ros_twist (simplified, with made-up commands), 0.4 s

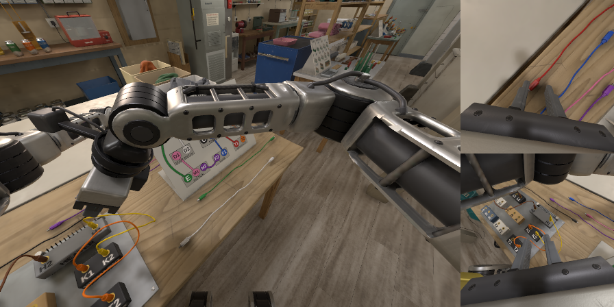R 255 239 1041, -14 65 -75, 98 20 -1, 26. L 631 399 829, 33 -7 -94, -20 -98 0, 32. Base. Head 0 45. Camera 121 0 1296, 71 0 -71, 0 -100 0

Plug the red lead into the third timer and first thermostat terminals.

right_twist: {linear: {x: 0.000, y: 0.000, z: 0.000}, angular: {x: 0.00, y: 0.00, z: 0.00}}
right_gripper: {position: 0.026}
left_twist: {linear: {x: 0.005, y: 0.001, z: -0.036}, angular: {x: 0.00, y: 0.00, z: 0.00}}
left_gripper: {position: 0.032}
cmd_vel: {linear: {x: 0.000, y: 0.000}, angular: {z: 0.000}}
head: {pan: 0.00, tilt: 0.00}
